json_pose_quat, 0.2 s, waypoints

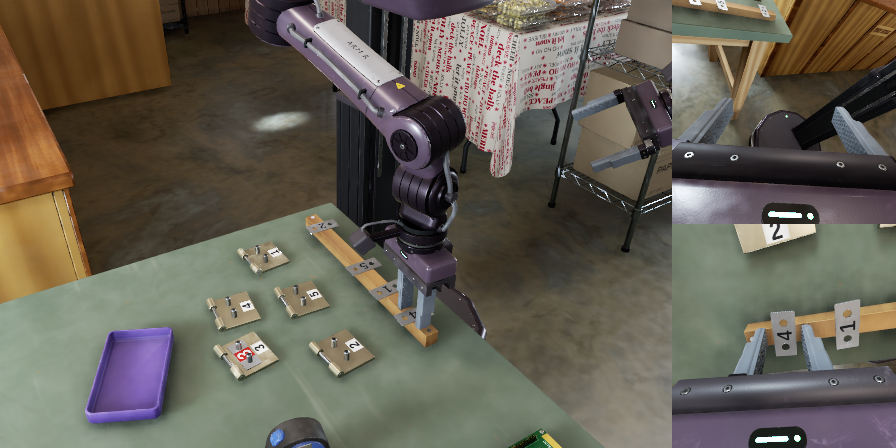R 497 -449 34, 0 0 -100, -98 19 0, 37. L 468 -25 171, -64 -59 -49, -76 54 35, 110. Camera 974 -957 636, -66 51 -55, 61 79 0
{"right": {"position": [0.497, -0.449, 0.034], "rotation": [0.000, 0.635, -0.773, 0.000], "gripper": 0.037}, "left": {"position": [0.468, -0.025, 0.171], "rotation": [0.498, 0.471, -0.723, 0.083], "gripper": 0.110}}

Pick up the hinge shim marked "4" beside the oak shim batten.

{"right": {"position": [0.496, -0.449, 0.033], "rotation": [0.001, 0.635, -0.773, 0.000], "gripper": 0.016}}
